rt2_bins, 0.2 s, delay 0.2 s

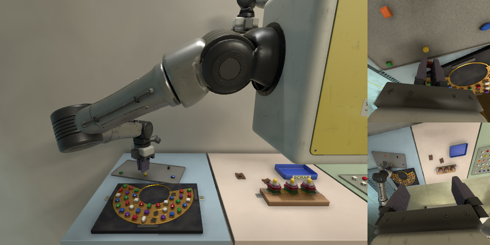R 525 45 569, 0 0 -100, 0 -100 0, 94. L 417 475 57, 1 1 -100, -69 -72 -1, 13. Camera -340 317 456, 97 -2 -25, -2 -100 1

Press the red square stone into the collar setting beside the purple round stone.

0 128 128 128 128 128 128 0 95 119 130 128 129 100 255
